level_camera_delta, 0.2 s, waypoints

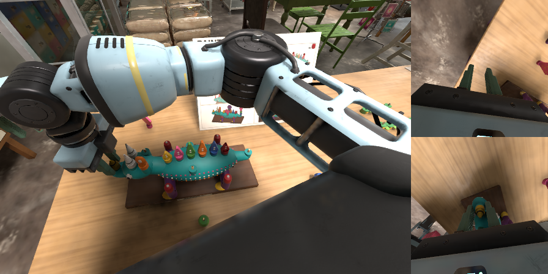R -229 353 183, 0 100 0, -1 0 100, 27. L -445 311 259, 1 100 1, 86 -1 50, 27. Base. Camera 474, 0 80 60, 100 0 0

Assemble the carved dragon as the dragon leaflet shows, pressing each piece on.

R501481501500501500497 L500500500 B500500500
